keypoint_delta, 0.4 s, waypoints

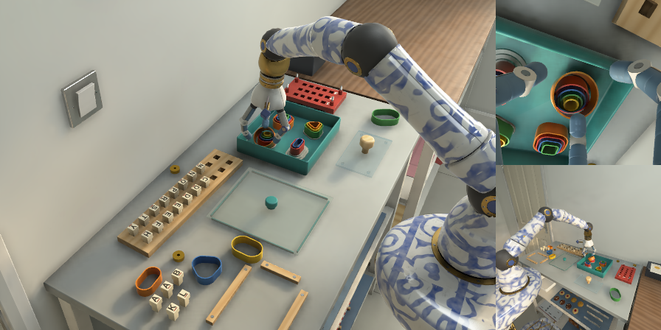R 53 788 1093, -8 100 0, -79 -7 61, 65, tips 0 -40 146, 36 20 146, -35 20 147. Base. Camera 864, 1 64 77, 100 -2 0

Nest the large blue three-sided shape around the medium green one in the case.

R451497358530500516487503478t500495500i503502500m495503500 B500500500
